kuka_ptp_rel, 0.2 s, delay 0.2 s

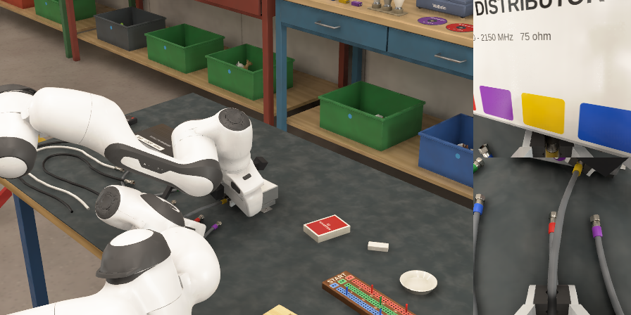R joints 162 -82 -106 98 -138 46 -103, 654 125 36, 69 40 -60, 50 -86 0, 6. L joints 35 60 -28 60 0 64 30, 817 173 38, 12 39 -91, 19 -91 -36, 11. Camera 48 -1336 968, 42 80 -44, 88 -48 -3

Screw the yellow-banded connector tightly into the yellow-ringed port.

R: PTP_REL {A1 0.06, A2 -0.02, A3 0.00, A4 -0.07, A5 0.02, A6 -0.01, A7 -0.03}
R: GRIP(3.6)
L: GRIP(20.7)
